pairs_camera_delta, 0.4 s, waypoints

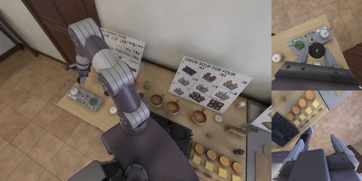R 436 404 363, 1 51 86, 57 70 -42, 94. L -363 -70 773, -38 62 69, -48 -77 42, 50. Base. Head 55 60. Camera 1690, 0 -50 -87

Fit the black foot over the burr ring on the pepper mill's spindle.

R: position x=+0 y=+0 z=+0 rotation rx=+0.1 ry=-0.1 rz=+0.0 | L: position x=+9 y=+24 z=-22 rotation rx=-0.6 ry=+3.4 rz=+5.0 grip=-12 | base forward=+0 left=+0 turn_left=+0.0 | head pan=-0.1 tilt=+0.0
